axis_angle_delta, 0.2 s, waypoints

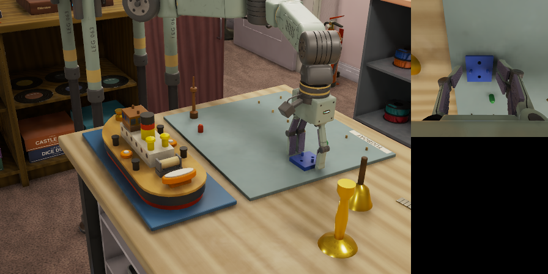R 869 68 31, 0 0 -100, -100 4 0, 71. Base. Camera 1593 -656 587, -75 47 -46, 53 85 0

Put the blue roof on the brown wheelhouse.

position: 0.0 -0.1 -0.2; rotation: -0.24 -0.97 0.05 0.1
base: 0.0 0.0 0.0
